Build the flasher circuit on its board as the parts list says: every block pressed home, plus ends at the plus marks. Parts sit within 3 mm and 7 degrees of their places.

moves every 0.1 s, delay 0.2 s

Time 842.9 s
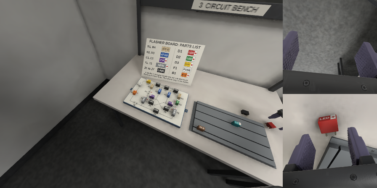C552 R692633301500600500506500400055e660566228 L359576265500600501542500591094e369551187 E475552

R503501500500500505492
R507503501499500512500
R510504501499500519500
R511504501499500523500
R510505500499500525500
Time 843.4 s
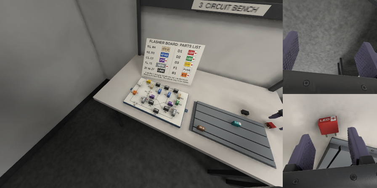C552 R694633301489599499506500400055e660570234 L359576265500600501542500591094e369551187 E475552

R505509500498500522500
R501513500499500518500
R498513500499500511500
R496511500500500505500
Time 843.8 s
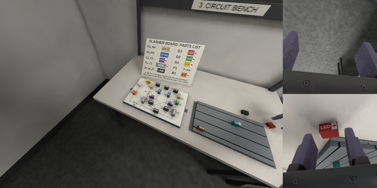C552 R697636301457590497507500400047e657578251 L359576265500600501542500591094e369551187 E475552

R496509499
R498505499
R499502500500500499460
R500500501500500500460
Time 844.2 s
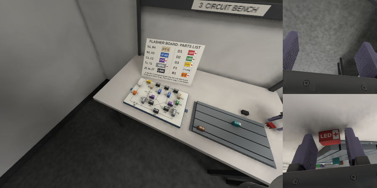C552 R696641301450586497507500400047e657580253 L359576265500600501542500591094e369551187 E475552

R500500500500500500460
hold
R500500499500500500460
R500500500500500500466
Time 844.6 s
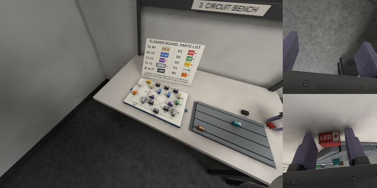C552 R695641301450587497507500400038e657580253 L359576265500600501542499591094e369551187 E475552

R500500500
hold
R500496500
R500489499
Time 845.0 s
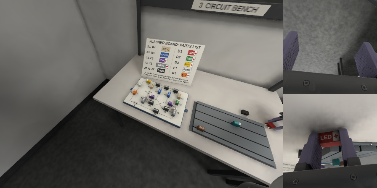C552 R695641301450587497507500400032e657580253 L359576265500600501542500591094e369551187 E475552

R500478499499501499500
R500464500500504497500
R495461501500509493500
R487470501499515489500
